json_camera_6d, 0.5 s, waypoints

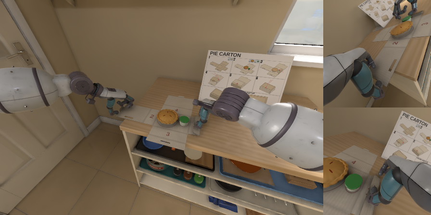R 192 62 624, -17 69 70, 31 -64 70, 31, tips 30 23 135, 24 94 138, 8 55 93. L -218 16 698, 6 72 69, -80 45 -40, 32, tips 24 -22 136, 24 -94 137, 8 -55 93. Base. Head 25 38. Camera 451, 0 -78 -62
{"right": {"position": [0.192, 0.062, 0.624], "rotation": [-0.936, -0.337, 0.103, 0.308, -0.641, 0.703], "gripper": 0.031, "thumb": [0.030, 0.023, 0.135], "index": [0.024, 0.094, 0.138], "middle": [0.008, 0.055, 0.093]}, "left": {"position": [-0.218, 0.016, 0.698], "rotation": [0.598, 0.528, -0.603, -0.799, 0.454, -0.395], "gripper": 0.032, "thumb": [0.024, -0.022, 0.136], "index": [0.024, -0.094, 0.137], "middle": [0.008, -0.055, 0.093]}, "base": [0.000, 0.000, 0.000], "head": [0.436, 0.671]}

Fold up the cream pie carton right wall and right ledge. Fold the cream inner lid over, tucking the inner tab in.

{"right": {"position": [0.188, 0.067, 0.629], "rotation": [-0.939, -0.300, 0.166, 0.331, -0.670, 0.664], "gripper": 0.032, "thumb": [0.023, 0.022, 0.136], "index": [0.023, 0.094, 0.137], "middle": [0.009, 0.054, 0.093]}, "left": {"position": [-0.218, 0.016, 0.698], "rotation": [0.608, 0.521, -0.599, -0.791, 0.467, -0.397], "gripper": 0.031, "thumb": [0.025, -0.022, 0.136], "index": [0.024, -0.094, 0.138], "middle": [0.008, -0.054, 0.093]}, "base": [0.000, 0.000, 0.000], "head": [0.433, 0.671]}
